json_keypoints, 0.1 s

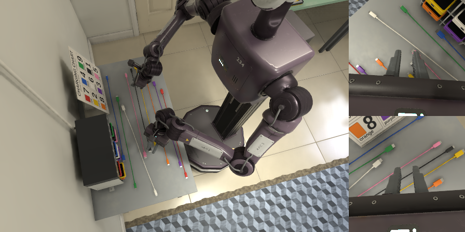R 411 -317 136, 39 -35 -85, -67 -74 0, 21. L 491 41 138, 48 25 -84, 46 -89 0, 21. Base. Camera 566 312 1255, -21 -30 -93, -88 48 4
{"right": {"points": [363.7, -274.1, 237.4, 424.5, -301.3, 135.5, 397.0, -332.0, 135.6]}, "left": {"points": [433.9, 11.2, 238.7, 500.7, 22.8, 137.6, 481.9, 59.4, 137.7]}, "base": [0.0, 0.0, 0.000]}

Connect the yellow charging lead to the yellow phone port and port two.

{"right": {"points": [360.7, -289.6, 227.6, 416.8, -325.3, 125.6, 385.0, -351.7, 125.7]}, "left": {"points": [432.2, -7.1, 225.9, 495.3, 14.2, 123.9, 471.0, 47.3, 124.1]}, "base": [-0.1, 0.1, 0.000]}
